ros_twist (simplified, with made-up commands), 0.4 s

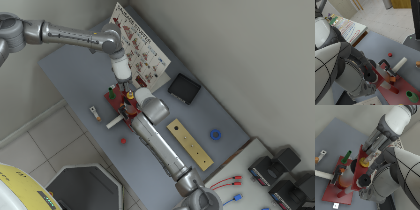R 583 10 262, -1 -2 -100, 42 91 -3, 22, tips 14 24 134, 16 77 135, 7 47 78, -11 43 70. L 606 143 261, 1 0 -100, 43 90 1, 38, tips 14 -24 134, 26 -77 135, 7 -78 135, -10 -43 71. Base. Camera 321 -219 1340, 27 15 -95, 65 -76 7

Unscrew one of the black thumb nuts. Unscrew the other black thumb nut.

right_twist: {linear: {x: 0.000, y: 0.000, z: 0.001}, angular: {x: 0.01, y: 0.00, z: -1.98}}
right_gripper: {position: 0.018}
right_thumb: {thumb_x: 0.002, thumb_y: 0.011, thumb_z: 0.000}
right_index: {index_x: 0.001, index_y: -0.009, index_z: 0.000}
right_middle: {middle_x: 0.000, middle_y: -0.001, middle_z: 0.003}
right_ring: {ring_x: 0.000, ring_y: 0.000, ring_z: 0.000}
left_twist: {linear: {x: 0.000, y: -0.001, z: 0.001}, angular: {x: 0.02, y: 0.00, z: -1.98}}
left_gripper: {position: 0.032}
left_thumb: {thumb_x: 0.003, thumb_y: -0.009, thumb_z: 0.000}
left_index: {index_x: 0.000, index_y: 0.009, index_z: 0.000}
left_middle: {middle_x: 0.000, middle_y: 0.012, middle_z: 0.000}
left_ring: {ring_x: 0.000, ring_y: 0.000, ring_z: 0.000}
cmd_vel: {linear: {x: 0.000, y: 0.000}, angular: {z: 0.000}}
